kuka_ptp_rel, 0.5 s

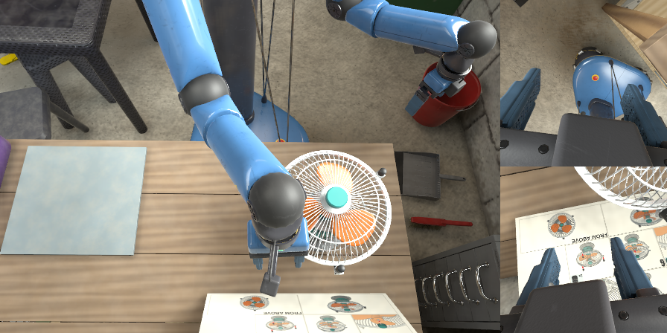R joints -4 32 91 -1 -110 -156, 637 -179 227, 22 1 -97, 33 94 8, 60. L joints 25 0 115 0 -114 -12, 388 360 102, 0 0 -100, 23 -97 0, 94. Torso joints 778. Base. Camera 709 -275 918, -35 15 -92, 37 93 2

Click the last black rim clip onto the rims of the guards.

R: PTP_REL {A1 4.08, A2 -4.21, A3 7.94, A4 0.77, A5 -1.02, A6 -3.80}
L: PTP_REL {A1 0.02, A2 0.04, A3 -0.06, A4 0.01, A5 0.01, A6 -0.01}
